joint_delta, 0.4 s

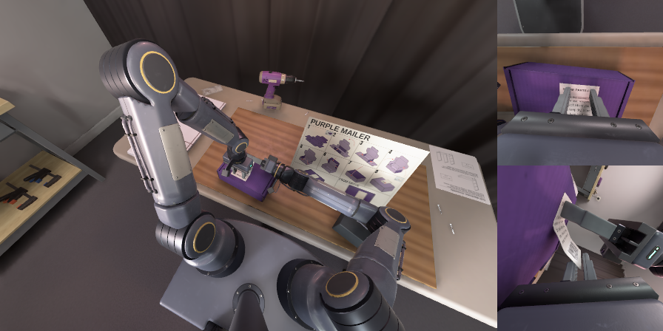R joints 32 104 61 101 18 6 -75, 427 188 145, 12 99 -1, -50 7 87, 10. L joints 0 29 -1 126 -40 31 28, 360 208 100, 1 -1 -100, 12 99 -1, 36. Torso joints 502. Base. Camera 36 27 761, 48 21 -85, 39 -92 0

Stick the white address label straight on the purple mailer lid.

R513455497496511539523500 L494506494501493498509501 B500500500
